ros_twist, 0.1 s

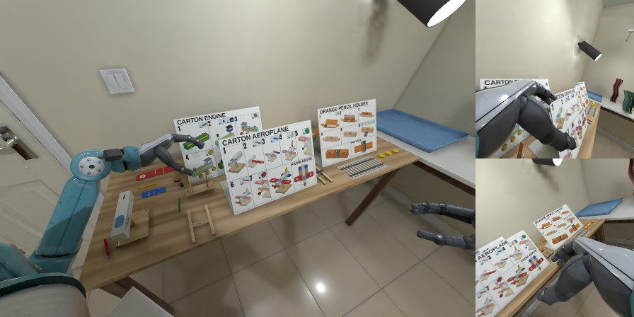R 494 -261 241, 15 88 -45, 98 -20 -7, 64, tips 15 8 125, 21 86 126, 4 87 125. L 425 297 286, 34 -82 -47, -94 -24 -26, 83, tips 15 2 124, 21 -95 125, 4 -97 125. Base. Head 25 39. Camera 154 35 571, 70 32 -63, 42 -91 0

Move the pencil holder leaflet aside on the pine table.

right_twist: {linear: {x: 0.066, y: 0.233, z: 0.069}, angular: {x: -0.89, y: 0.28, z: 0.39}}
right_gripper: {position: 0.064}
right_thumb: {thumb_x: 0.000, thumb_y: 0.024, thumb_z: 0.002}
right_index: {index_x: 0.000, index_y: -0.020, index_z: 0.002}
right_middle: {middle_x: 0.000, middle_y: -0.024, middle_z: 0.000}
left_twist: {linear: {x: 0.044, y: 0.006, z: 0.037}, angular: {x: 0.86, y: 0.07, z: -0.01}}
left_gripper: {position: 0.074}
left_thumb: {thumb_x: 0.000, thumb_y: -0.021, thumb_z: -0.001}
left_index: {index_x: 0.000, index_y: 0.020, index_z: -0.001}
left_middle: {middle_x: 0.000, middle_y: 0.014, middle_z: 0.000}
cmd_vel: {linear: {x: 0.000, y: 0.000}, angular: {z: 0.00}}
head: {pan: 0.00, tilt: 0.00}
